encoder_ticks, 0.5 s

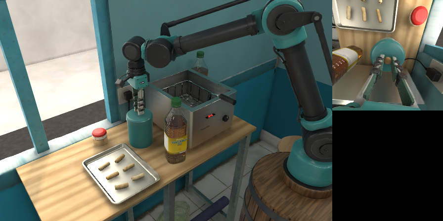R joints -34 28 112 0 90 131, 774 339 169, 0 0 -100, 99 -12 0, 19. Camera -51 856 780, 66 -52 -54, -63 -78 0
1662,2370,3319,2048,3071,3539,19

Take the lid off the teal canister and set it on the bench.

1662,2353,3267,2047,3070,3540,1
